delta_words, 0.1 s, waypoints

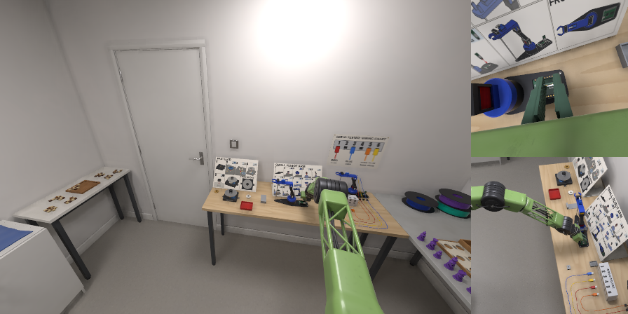R 586 922 1149, 11 79 60, 98 0 -19, 15. Base. Camera 970, 0 42 91, 100 0 0

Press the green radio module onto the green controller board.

R near 2 tipnear 1 close 15 B500501500
